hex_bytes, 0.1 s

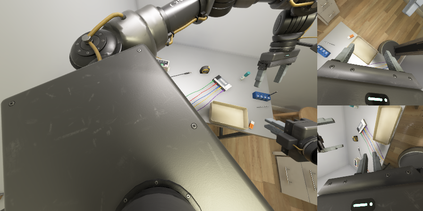R 411 385 84, 11 76 64, 19 61 -77, 15. L 470 381 265, 15 80 -59, -97 0 -24, 88. Base. Head 59 68. Camera 762, 0 93 38, 100 0 0

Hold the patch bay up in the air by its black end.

800800800800800800DD18008008008008008003338BA801838800800
